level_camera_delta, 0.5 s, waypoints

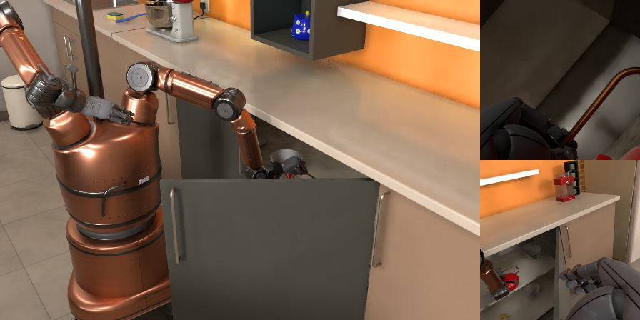R -363 585 1440, 25 57 78, 92 12 -38, 81, tips 13 -10 103, 18 89 104, 3 90 105, -11 90 102. L 235 1033 1884, 68 65 35, -57 76 -30, 0, tips 12 -36 104, 17 -41 104, 3 -39 103, -11 -38 102. Camera 1685, -1 46 89, 100 2 0

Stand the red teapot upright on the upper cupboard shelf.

R499500500 L552527536500500500500t503483493i499509496m501503498r500500501
